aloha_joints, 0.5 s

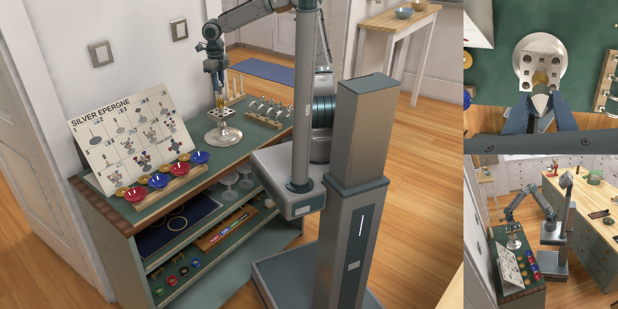R joints 22 33 69 104 -34 67 -157, 470 222 257, 0 -1 -100, 57 -82 1, 29. Torso joints 548. Base. Camera -857 610 839, 79 -25 -55, -34 -94 -7
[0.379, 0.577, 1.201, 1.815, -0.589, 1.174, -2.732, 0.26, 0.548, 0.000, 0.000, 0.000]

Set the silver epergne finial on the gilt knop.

[0.373, 0.584, 1.190, 1.827, -0.604, 1.151, -2.722, 0.00, 0.548, 0.000, 0.000, 0.000]
